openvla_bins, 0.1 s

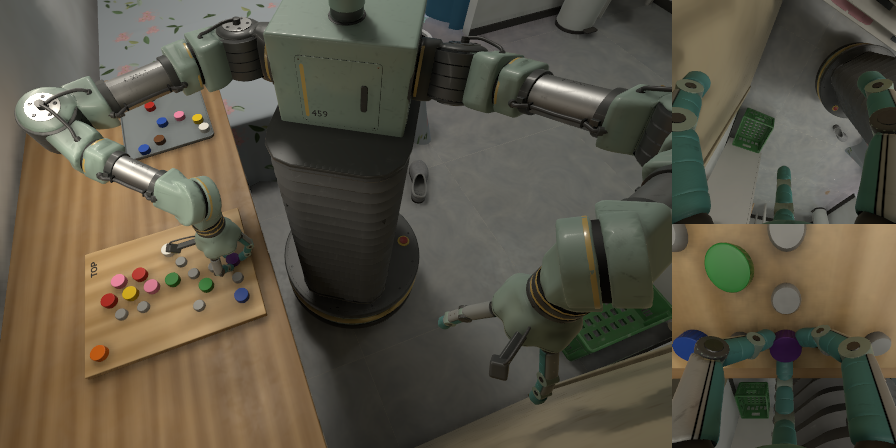R -241 82 857, 4 52 85, 17 -84 51, 24, tips 0 -18 145, 18 11 145, -18 11 145. L 238 156 519, 4 53 85, -97 -18 15, 142, tips 0 82 147, 71 -41 147, -71 -41 147. Base. Camera 1574, -4 -53 -85

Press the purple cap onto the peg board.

128 129 130 128 128 128 53 128 128 128 128 128 128 128 128 128 128 128 128 128 128 128 255 128 128 128 128 128 128 128 128 128 128 128 128
